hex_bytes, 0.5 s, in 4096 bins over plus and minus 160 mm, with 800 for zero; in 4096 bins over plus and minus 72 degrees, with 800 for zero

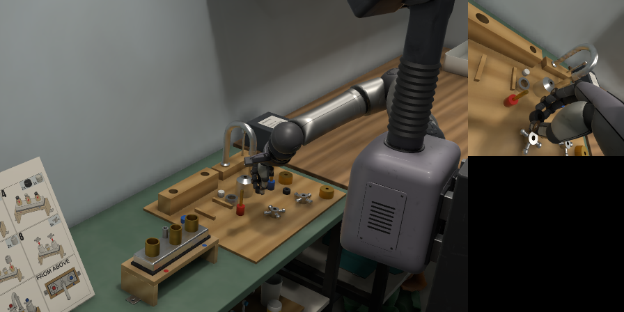R 122 830 1505, 0 100 0, -28 0 96, 13, tips 13 27 105, 20 54 105, 5 52 105, -8 35 49. Base. Camera 928, 3 45 89, 100 -7 0

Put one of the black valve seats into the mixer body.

CC34CC6B97FF7FD7C1FF4800800800800800800800800800800800800800800800
